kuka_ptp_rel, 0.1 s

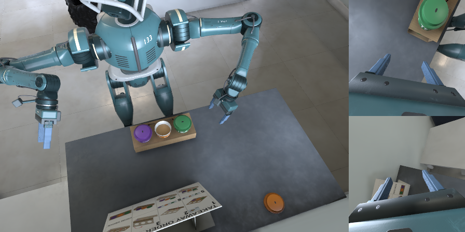R joints 96 87 -73 136 -126 89 -65, 432 -399 331, 73 -36 -58, -68 -47 -57, 80. L joints 115 75 -123 114 -74 66 -46, 404 298 140, 6 -30 -95, -98 -18 0, 84. Torso joints 385. Base. Camera 875 -45 1080, -48 14 -87, 28 96 0

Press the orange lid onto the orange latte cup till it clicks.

R: PTP_REL {A1 -0.07, A2 0.03, A3 -0.06, A4 -0.11, A5 -0.04, A6 -0.15, A7 -0.05}
L: PTP_REL {A1 -0.01, A2 -0.11, A3 0.00, A4 -0.01, A5 0.00, A6 -0.01, A7 0.08}
SET_base({forward -2.7, left 7.5, turn_left -1.52})
